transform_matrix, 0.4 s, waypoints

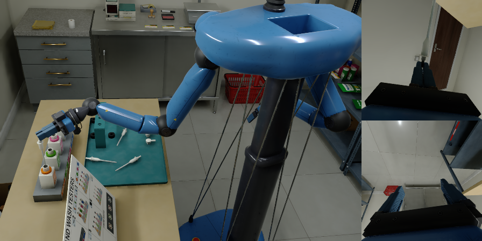R 211 -215 129, 52 0 -85, 0 100 0, 94. L 214 848 301, -19 95 -26, -98 -20 0, 6. Base. Camera -945 868 1160, 72 -39 -58, -43 -90 7
right matrix: -0.853 0.001 0.521 0.211 0.000 1.000 -0.003 -0.215 -0.521 -0.003 -0.853 0.129; gripper: 0.094
left matrix: 0.051 -0.981 -0.189 0.214 -0.256 -0.196 0.947 0.848 -0.965 0.000 -0.261 0.301; gripper: 0.006
base: 0.000 0.000 0.000

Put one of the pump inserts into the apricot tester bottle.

right matrix: -0.853 0.001 0.521 0.211 0.000 1.000 -0.003 -0.215 -0.521 -0.002 -0.853 0.129
left matrix: 0.051 -0.981 -0.189 0.213 -0.256 -0.196 0.947 0.848 -0.965 0.000 -0.261 0.228; gripper: 0.000
